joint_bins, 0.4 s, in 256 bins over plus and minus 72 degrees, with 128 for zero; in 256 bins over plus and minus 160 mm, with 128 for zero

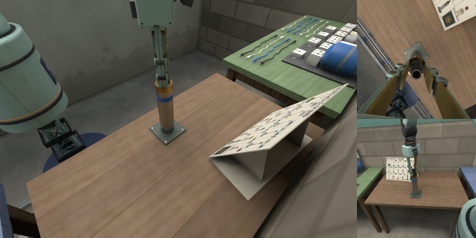R joints 54 36 122 0 22 -12, 406 -511 282, 0 0 -100, -66 -75 0, 42. Torso joints 253. Camera 136 -888 584, 44 50 -74, 75 -67 0

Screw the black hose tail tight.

128 128 128 128 128 191 48 128
